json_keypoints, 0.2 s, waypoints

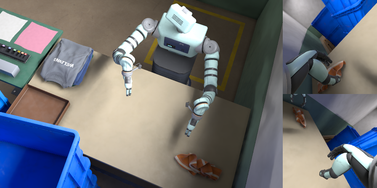R 621 -152 1104, 0 0 -100, 93 38 0, 44, tips 13 11 105, 17 68 106, 4 68 105. L 690 277 1027, -1 0 -100, -100 0 1, 44, tips 13 -11 104, 18 -68 105, 3 -68 105. Base. Camera 1419 178 2671, -45 -14 -88, -38 92 5
{"right": {"points": [620.9, -152.8, 1224.0, 591.1, -164.5, 1103.9, 650.8, -140.3, 1104.0], "thumb": [12.5, 10.8, 104.7], "index": [17.4, 67.6, 105.6], "middle": [3.8, 67.9, 105.0]}, "left": {"points": [691.2, 276.6, 1146.5, 658.3, 276.7, 1026.7, 722.4, 276.9, 1026.3], "thumb": [13.0, -10.9, 104.3], "index": [17.9, -67.6, 105.3], "middle": [3.3, -67.7, 105.0]}, "base": [0.0, 0.0, 0.000]}

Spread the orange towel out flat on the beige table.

{"right": {"points": [620.6, -152.9, 1224.7, 590.7, -164.6, 1104.6, 650.5, -140.3, 1104.8], "thumb": [12.4, 10.9, 104.7], "index": [17.5, 68.0, 105.8], "middle": [3.8, 68.1, 104.8]}, "left": {"points": [690.9, 276.7, 1124.6, 657.6, 276.9, 1004.9, 722.2, 277.1, 1004.4], "thumb": [13.0, -10.8, 104.2], "index": [18.0, -68.3, 105.0], "middle": [3.7, -68.1, 104.8]}, "base": [0.0, 0.2, 0.000]}
